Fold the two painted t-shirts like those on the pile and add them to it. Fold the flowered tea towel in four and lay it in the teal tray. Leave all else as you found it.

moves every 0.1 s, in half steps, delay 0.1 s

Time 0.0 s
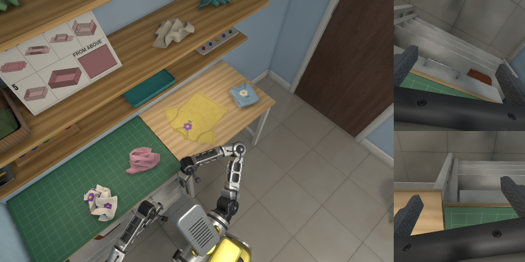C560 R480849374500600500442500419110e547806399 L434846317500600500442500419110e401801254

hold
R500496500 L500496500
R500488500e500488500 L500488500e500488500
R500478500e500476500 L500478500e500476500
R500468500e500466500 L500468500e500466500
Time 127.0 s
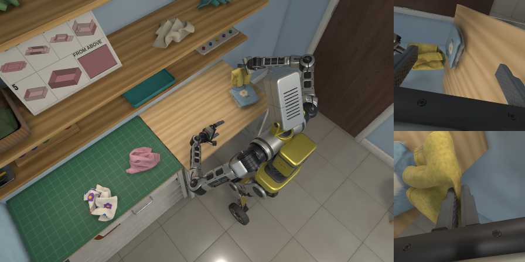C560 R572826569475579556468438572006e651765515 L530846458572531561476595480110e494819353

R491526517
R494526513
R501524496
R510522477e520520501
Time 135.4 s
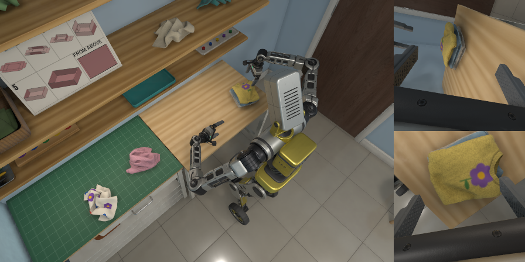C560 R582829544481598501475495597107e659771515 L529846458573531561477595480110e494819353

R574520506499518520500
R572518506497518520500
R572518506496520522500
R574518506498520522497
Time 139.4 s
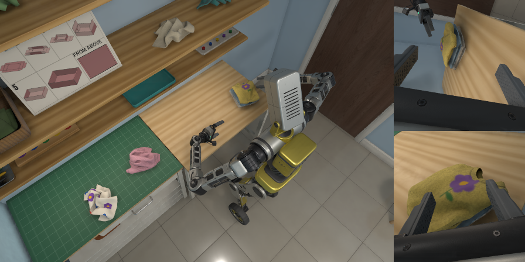C560 R598852556409537516517500599066e685787502 L530846458573531561477595480110e494819353

R438512510498500488495
R440510510498500489500
R444512507500500490500e453496527
R465520504e465502519
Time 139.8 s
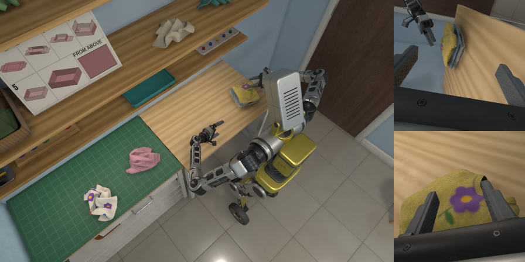C560 R585854558412545515517500599061e676787508 L530846458573531561477595480110e494819353

R488526502
R502532500
R500528500500500500500
R500530500
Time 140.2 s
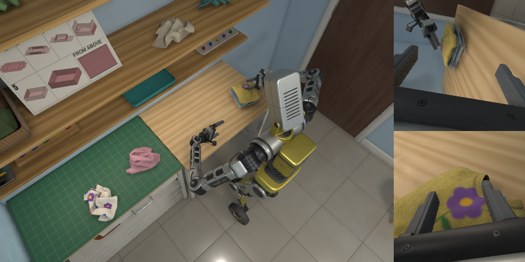C560 R582860558413547515517500599061e671789511 L530846458573531561477595480110e494820353

R500530500
R500532498
R500530500
R500530500
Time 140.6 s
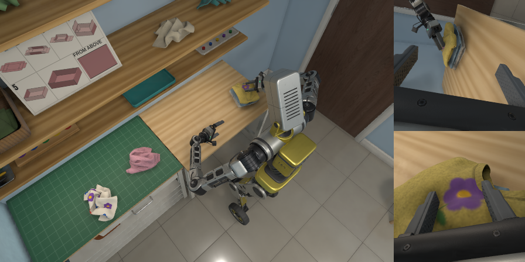C560 R582867558413547515517500599061e669793511 L530846458573531561477595480110e494820353

R500528500
R502518500
hold
hold
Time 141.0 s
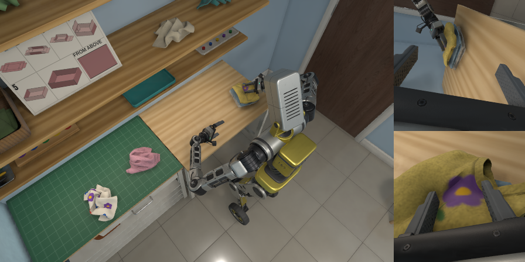C560 R581870558412546515517500599061e667797511 L530846458573531561477595480110e494820353

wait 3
R506478499
R511448498
R512432498
R511434498e528454492
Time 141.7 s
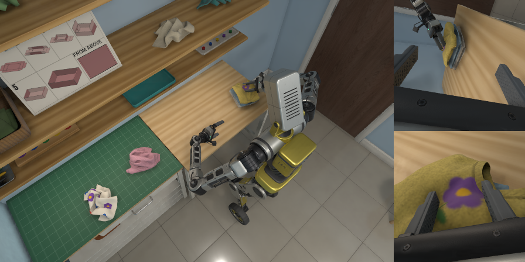C560 R582867558413547515517500599061e670793511 L529846458573531561477595480110e494820353

R506458499
hold
hold
hold
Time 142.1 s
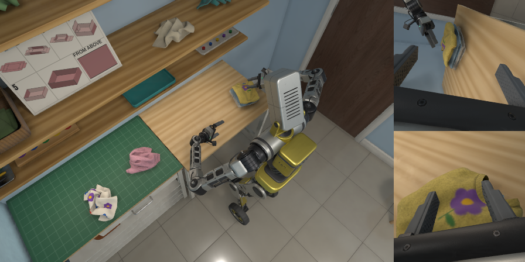C560 R584856558413547515517500599061e674787510 L529846458573531561477595480110e494819353

hold
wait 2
R498500502
hold
hold
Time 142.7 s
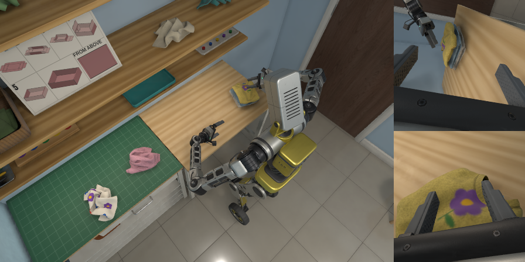C560 R584856558413547515517500599061e673787510 L530846458573531561477595480110e494819353

hold
R498488488502492488504 L498498498497500508500
R494478475506486477507 L497496495492502515500
R493474470508484473500e500454500 L495494493489504516500
R495476471509484471504e494454501 L495496493489504516500
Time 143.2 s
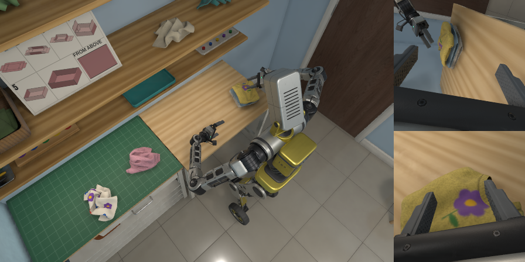C560 R583854555416554512511496599068e673782510 L529846458571536560471593478110e493817353

R496476473509484471500e488446502 L493496493491502517500
R496474473509482471504e486450502 L495494493491502517500
R496474473507482471500e488460500 L495494493489504516500
R498476473507484471504e488468500 L495496493489504516500
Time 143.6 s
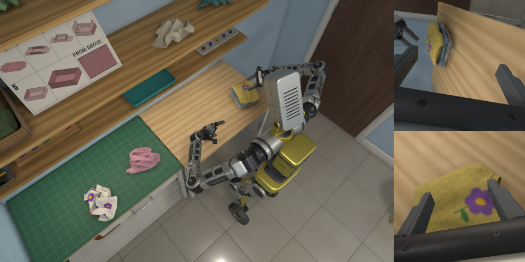C560 R582849550427568507499489599076e671772510 L528845456568548556461588472110e490812354

R496476473508484473500e486468500 L495496493489502516500
R496474475508484473504e482468501 L495494493491502517500
R498474475509484471500e480468501 L495494493491504517500
R498474473509482471504e473468502 L493494493490504515500
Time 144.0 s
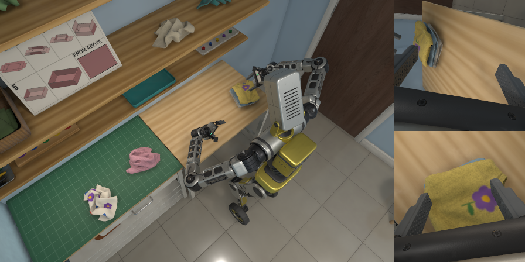C560 R581843543444583503482485597084e669765510 L527844454561562550448579466110e488809355

R496474473508482473500e473472502 L493494493490502515500
R496474475508482475500e475480502 L495496493491502517500
R496482473507476481500e485496504 L497496495492504515500
R497494471508468489503e497514506 L495494495492502513500
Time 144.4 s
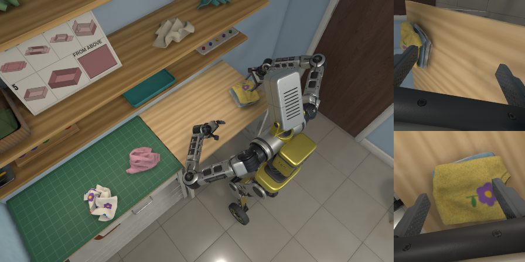C560 R581838538459591502468484593088e663759510 L526843453555571544440570462110e486806357

R495500471507466495500e503518505 L495494495492502511500
R495500471507464497500e501516504 L495496495494502511500
R495498471507464495500e501516504 L495496495494502511500
R495498471507466495503e499518506 L497496495492502511500
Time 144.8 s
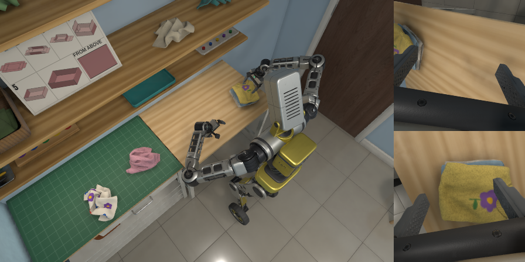C560 R580836531467594499443481580091e663762511 L524841452548579539432561460110e485804360

R495500471507464495500e497516506 L497496495492502511500
R497500471507464495500e495516505 L497496495494502511500
R495498471507466495500e493506503 L495496495494502513500
R495498471507466495503 L495496493492502511500
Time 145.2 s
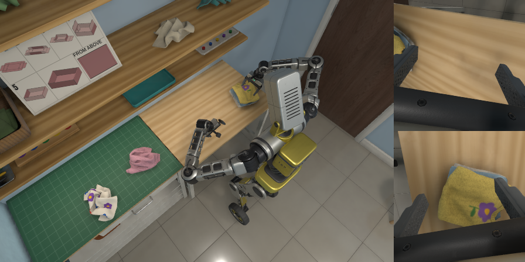C560 R579836526471596496425480563094e663765513 L524841451542584534427554458110e484802362

R495498471507464495500 L495494495492502511500
R497500471507464495500 L495494495494502511500
R496500473507464495500 L495494495494504511500
R494498473507466495503 L495496495492502511500
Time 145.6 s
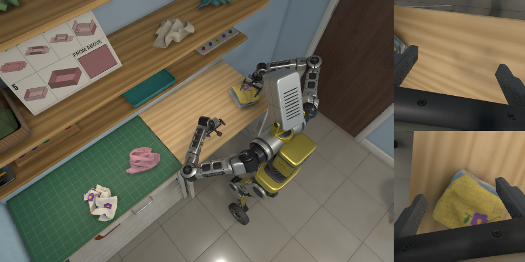C560 R578835519476597494409480537097e660765513 L522839450534590529422544456110e484801365

R495498471507466495500 L495496495492502513500
R497498471507464495500 L497496493494502513500
R496498473507464495500e482486501 L497494495494502511500
R494500473507464495503 L495494495492502511500
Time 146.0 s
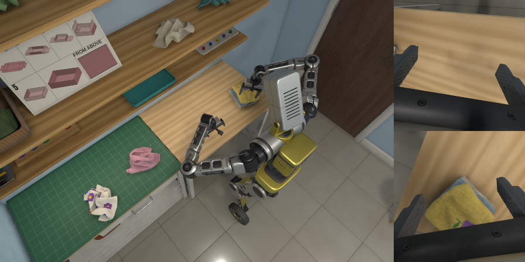C560 R577835513481598494403482514100e657763514 L521839449527593524418535456110e483800369

R494498473507466495500 L493494495492502511500
R496498473507466495500 L495494495494502511500
R496498473507464497500 L495496495494502511500
R494500473507464495503 L495494495492502511500
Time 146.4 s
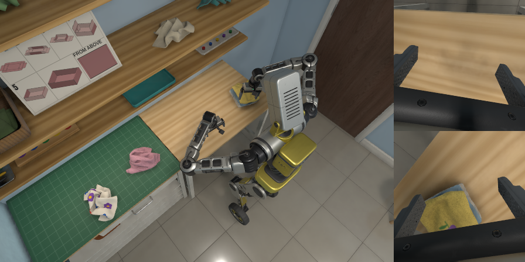C560 R575834506487599495402486483103e652761514 L520837447519597518414525455110e483798372

R494500473507466495500 L495494495492502511500
R494498473507466495500 L495494495494502513500
R496498473507464495500 L495494493494502513500
R496498473509464495503e476486498 L495494495492502511500
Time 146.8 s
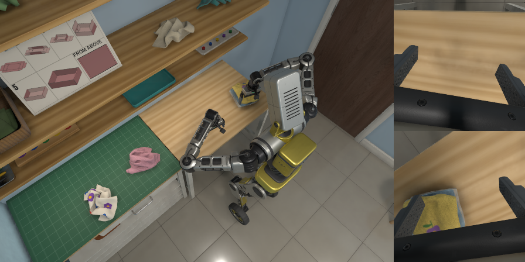C560 R574834501491600497410491457106e648760514 L519836446510599513412515455110e482797376

R494498475507466495500e474486498 L495494495492502511500
R494498475507466495500e474488498 L495494495492502511500
R494498473507464495500e476490498 L495494495494502511500
R496498475507466495500e476488496 L495494495494502511500
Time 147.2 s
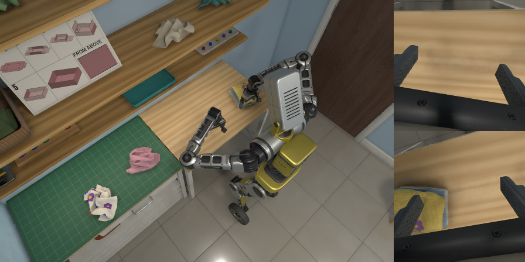C560 R573834495495600501425497434109e642757514 L518834445502600507410505456110e482795380

R496500485505480497500
R499500496
hold
hold
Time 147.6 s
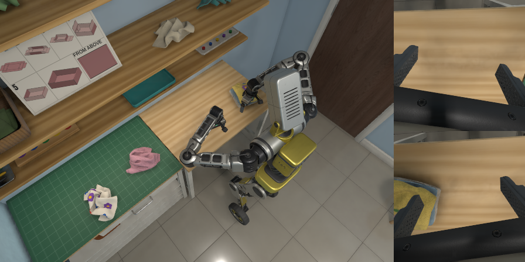C560 R573834491497600504436501423109e638756513 L517834444497600504410499457110e482794382

B501500502
B501500506
B500500513
B499500520
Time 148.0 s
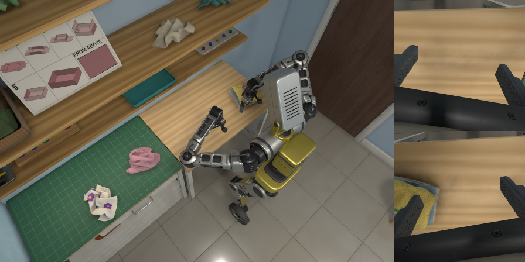C560 R571834491497600504437501422109e637756514 L516834444497600504410499456110e482794381

L500500498 B500500527
B500500534
R498500500 L498500500 B500500540
B500500546
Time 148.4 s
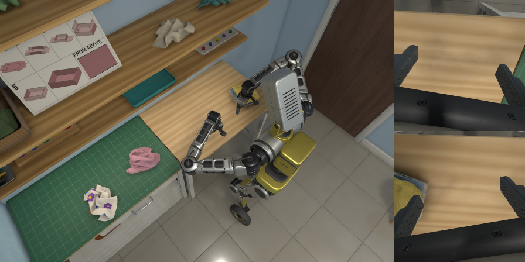C560 R563834488496600504444501417109e628756516 L513834435496600504415499448110e484794371

B500500552
B500500557
B500500562
L500500498 B500500567
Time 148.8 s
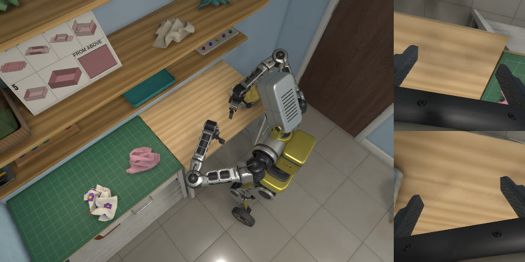C560 R549834479496600503458501409109e610756518 L508834420496600503424499435110e490794352

B500500571
B500500574
B500500577
R500500498 B500500580
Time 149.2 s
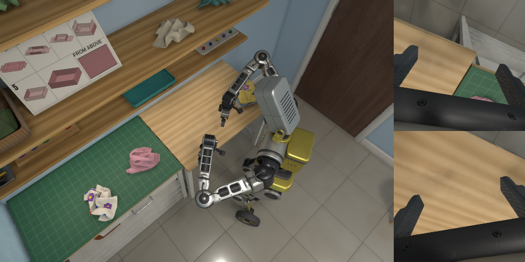C560 R535834467495600502476501403109e584756516 L506834400495600503438499422110e502794329

B500500582
B500500583
R500500500 B500500584
B500500584
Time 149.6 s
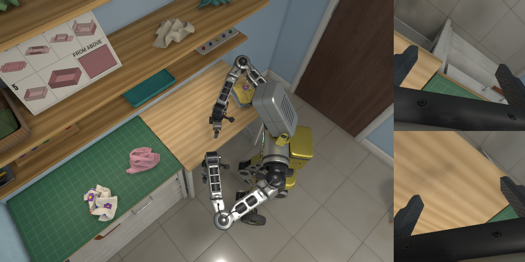C560 R518834445495600501504501400109e556756507 L509834373495600501462499408110e523794305

B500500584
B500500583
B500500581
B500500579
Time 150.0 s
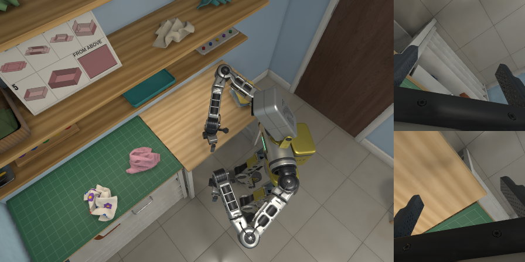C560 R510834424495600500526501403109e530756491 L517834352494600500483499401110e549794287

B500500576
B500500573
B500500569
B500500565
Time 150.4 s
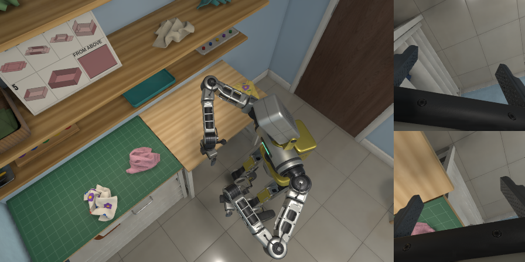C560 R507834401495600499548501412109e510756470 L530834332495600499507499400110e576794277

B500500561
B500500556
B500500550
B500500544
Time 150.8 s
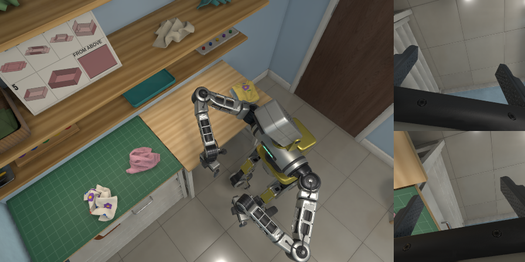C560 R508834381495600498565501424109e498756451 L545834318495600498527499404110e599794274

R500500502 B500500538
B500500532
L498500502 B500500525
B500500518
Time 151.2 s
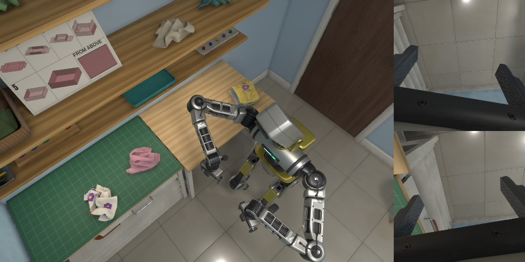C560 R511834371496600497572501431109e493756438 L554834313495600497537499407110e614794274

R498500502 B500500511
hold
B504500501
B512500500
